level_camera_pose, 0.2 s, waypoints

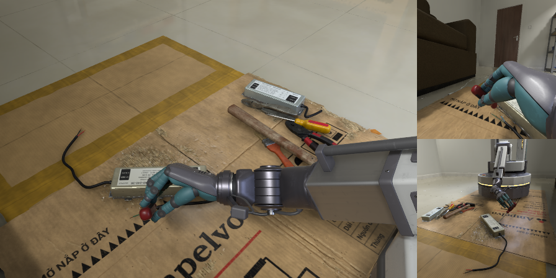R -112 524 374, -77 58 -28, -62 -56 55, 18, tips 9 25 128, 21 59 122, 9 57 123, -13 52 118, -28 57 108. Camera 655, 0 68 73, 100 0 0
R472631344423558472438444555018t500500500i500500500m500500500r500500500l500500500

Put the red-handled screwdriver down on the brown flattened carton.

R472631344424558472438444555003t499515497i500499500m497490496r500498499
